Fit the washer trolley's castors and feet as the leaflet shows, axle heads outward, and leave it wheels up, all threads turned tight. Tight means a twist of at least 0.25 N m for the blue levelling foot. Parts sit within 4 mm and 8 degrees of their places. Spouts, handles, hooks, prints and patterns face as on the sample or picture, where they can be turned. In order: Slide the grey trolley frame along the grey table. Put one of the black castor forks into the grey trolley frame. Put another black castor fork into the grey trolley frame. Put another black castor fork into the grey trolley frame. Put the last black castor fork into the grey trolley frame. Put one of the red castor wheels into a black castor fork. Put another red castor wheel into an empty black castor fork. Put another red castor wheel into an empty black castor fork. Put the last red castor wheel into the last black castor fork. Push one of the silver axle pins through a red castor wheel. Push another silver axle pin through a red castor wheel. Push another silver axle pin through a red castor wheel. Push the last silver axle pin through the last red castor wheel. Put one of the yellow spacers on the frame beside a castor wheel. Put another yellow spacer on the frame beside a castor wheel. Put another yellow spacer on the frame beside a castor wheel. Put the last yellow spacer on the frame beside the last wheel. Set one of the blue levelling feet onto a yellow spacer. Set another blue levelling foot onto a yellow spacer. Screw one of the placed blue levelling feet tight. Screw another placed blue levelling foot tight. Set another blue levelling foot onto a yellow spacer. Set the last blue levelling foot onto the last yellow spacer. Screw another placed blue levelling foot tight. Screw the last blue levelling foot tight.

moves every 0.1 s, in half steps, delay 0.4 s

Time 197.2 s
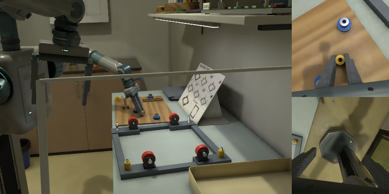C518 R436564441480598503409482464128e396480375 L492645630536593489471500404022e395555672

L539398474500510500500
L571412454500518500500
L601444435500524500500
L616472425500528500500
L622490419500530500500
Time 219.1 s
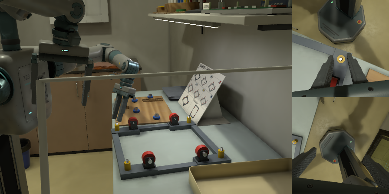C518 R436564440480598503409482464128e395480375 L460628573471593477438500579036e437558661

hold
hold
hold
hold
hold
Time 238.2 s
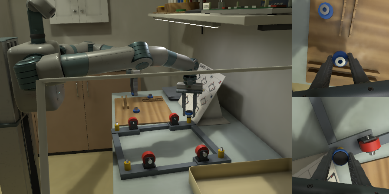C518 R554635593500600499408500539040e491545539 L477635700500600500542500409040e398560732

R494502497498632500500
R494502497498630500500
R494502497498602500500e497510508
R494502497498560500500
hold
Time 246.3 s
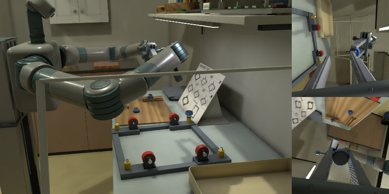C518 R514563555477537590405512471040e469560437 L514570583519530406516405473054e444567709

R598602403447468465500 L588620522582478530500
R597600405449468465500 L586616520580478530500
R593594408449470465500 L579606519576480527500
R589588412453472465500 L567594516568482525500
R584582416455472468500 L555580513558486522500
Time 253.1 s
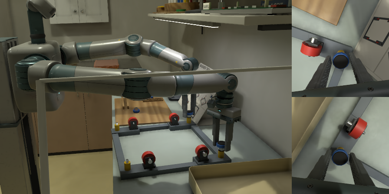C518 R572634499500600500444500583049e490559475 L553634593500600500577500564049e482545635

R496498502500374500500
R496498502500374500500
R496498502500374500500
R496496502500374500500
R496496502500374500500
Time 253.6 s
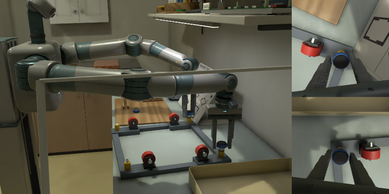C518 R572634499500600500400500502049e490559475 L553634593500600500577500563049e482545635

R498496502500374500500
R498498502500374500500
R498498502500380500500
R496498502500416500500
R496496502500456500500
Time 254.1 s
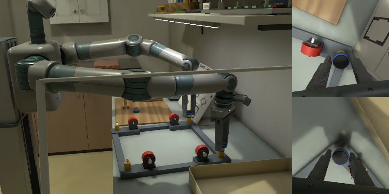C518 R572634499500600500448500415049e490560474 L553634593500600500577500563049e482545635

hold
hold
hold
R496498502500544500460 L496498502500542500460
R496498502498586500460 L496498502500586500460
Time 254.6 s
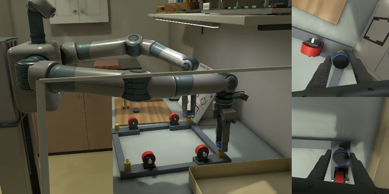C518 R572634499500600500511500401049e490560474 L553634593500600500577500563049e482545635

R496498502498618500460 L496498502500620500460
R496496502498626500500 L494498499498628500490
R496496502500628500500e503498514 L494498499498630500490
R496496504500628498490 L494498499498630500490
R496496504500628498490 L494498499500630500500
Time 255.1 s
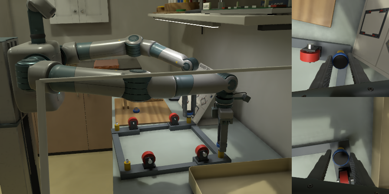C518 R572635499500600500481500402049e490560474 L554634593500600500593500538040e482545635

R496496504500628498490 L494498499500630500500
R496496504500630498500 L494498499498630500500
R496496504500630498500 L494498499498630502500
R496496504500628498500 L492498499500630502500
R496496504500628498500 L492498499500630500500
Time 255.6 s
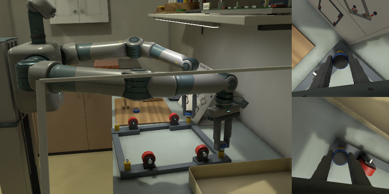C518 R572635499500600499409500459040e490559475 L554634593500600500584500445040e482548637

R496496502500628498500 L492498501500632500500
R496496504500630500500 L492498501500632500500
R496496504498628500500 L492498501500632502500
R496496504498628500500 L492498501500630502500
R494496503498628500500 L492498501500630502500e501512486
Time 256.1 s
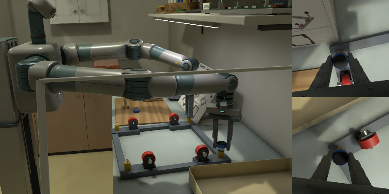C518 R573635499499600500415500552040e490559475 L554635593500600500502500400040e482550638

R494496503498630500500 L494498501500630502500
R494496503498630500500 L494498501500630500500
R494496503498628500500 L494498501500630500500
R494496503498628500500 L494498503500630500500
R494496503498628502500 L494498503500630500500
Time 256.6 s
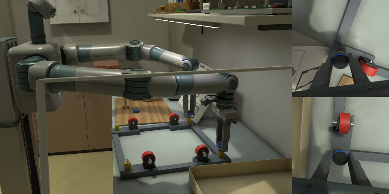C518 R573635499500600501494499600040e490559475 L554635593500600500418500443040e482552639

R494496503498628502500 L494498501500630500500
R494496503500628502500 L494498501500628500500
R494496503500628502500e508496521 L494498501500628500500
R496496504500630502500 L496498502500630500500
R496496504500630502500 L496498502500630500500
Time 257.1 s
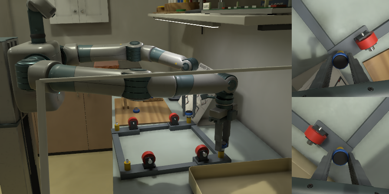C518 R573635499500600501579499561040e490559474 L554635593500600500407500536040e482554639

R495496506500630502500 L496498502500630500500
R495496506500628502500 L496498502500630500500
R495496506502622502500 L496498502500622500500
R496496504502586500500 L496498502500586500500
L496498502500544500500
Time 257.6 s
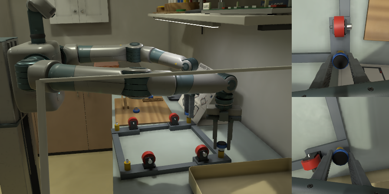C518 R573635499501600500595499470040e490557474 L553635593500600500477500597040e482555640

hold
hold
hold
R495496506502454500510 L496498502500454500510
R496496504502408500509 L496498502500408500509
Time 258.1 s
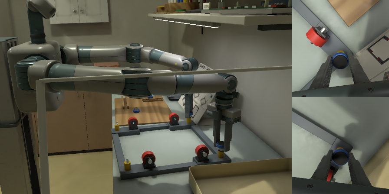C518 R572635499500600500556499417040e490557474 L553635593500600500542500591040e482556640

R496496504502374500500 L496498502500374500500e503496486
R496496500500366500500 L498498502500366500500
R498496502500364500500 L498498502500364500500
R498496502500362500500 L498496502500364500500
R496498502500362500500 L496496502500364500500
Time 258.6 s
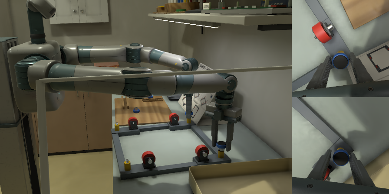C518 R572635499500600500579500439049e490557474 L553635593500600500512500599049e482556640

R496498502500362500500 L496496502500364500500
R496496502500364500500 L496498502500362500500
R496496502500364498500 L496498502500362500500
R496496502500364498500 L498498502500364500500
R496498502500364498500 L498498502500364500500
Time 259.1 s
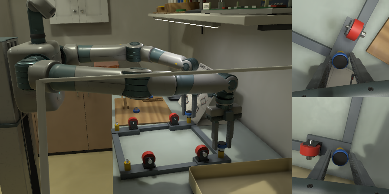C518 R572635499500600500593500536049e491558475 L553635593500600500422500562049e482555639

R496498502500364500500 L496498502500364500500e501492486
R496498502500364500500 L496498502500364500500
R498496502500362500500 L498496502500364498500
R498496502500362500500 L498496502500364498500
R498496502500364500500 L496498502500362500500
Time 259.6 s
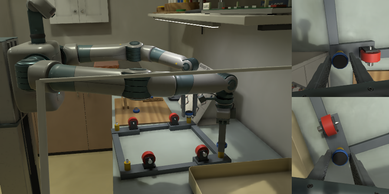C518 R572635499500600500518500598049e490559475 L553635593499600500406499465049e482554638

R496498502500364500500 L496498502500362500500
R496498502500364500500 L496498502500364500500
R496498502500364500500 L496498502500364500500
R496496502500364500500 L496498502500364500500
R496496502500362500500 L498498502500362500500
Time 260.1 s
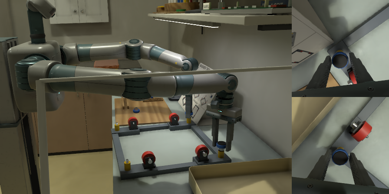C518 R572635499500600500432500573049e491559475 L553635593500600500472500404049e482551638

R496496502500362500500 L498498502500364500500
R496498502500362500500 L498496502500364500500
R496498502500364500500 L498496502500364500500
R498496502500364500500 L496498502500364500500
R498496502500364500500 L496498502500362500500
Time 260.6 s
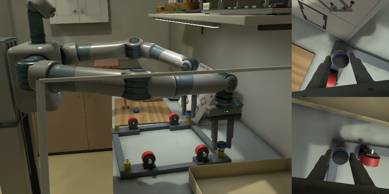C518 R572635499500600500405500469049e490559475 L553635593500600500575500434049e482549638

R498496502500372500500 L496498502500370500500
R496498502500410500500 L498496502500408500500e502496480
R496496502500452500500
L498498502500486500500
hold
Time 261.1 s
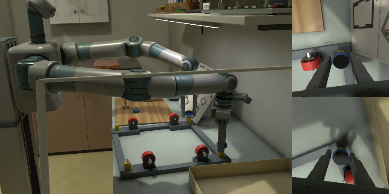C518 R572635499500600500477500403049e490560474 L553635593500600500595500530049e482547637

hold
R496498502500546500460 L496498502500546500460
R496498502500592500460 L496498502500592500460
R496498504500626500460 L494498501500628500460
R496498504500634500500 L494498501500636500500
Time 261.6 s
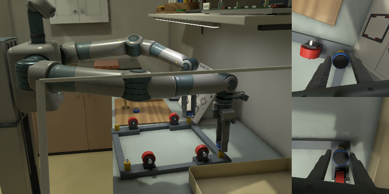C518 R572635499500600500507500400049e490560474 L553635593500600500582500557049e482545636

R496498504500636500500 L494498501500638500500
R496498502500636500500e506496517 L494498499500638500500
R496498502500636500500 L494498499500638500500
R496498502500636500500 L494498499500638502500
R496498502498636500500 L494498501500638502500
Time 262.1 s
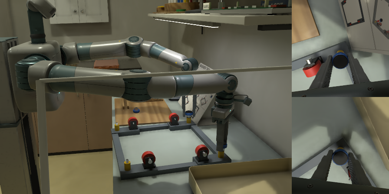C518 R572635499500600500448500415040e490560474 L554635593500600500600500498040e482547637

R496498502498638500500 L494498501500638502500
R496498504500636500500 L494498501500638500500
R496498504500636500500 L494498501500638500500
R496498504500636500500 L494498501500638500500
R496498504500636500500 L494498501500638500500
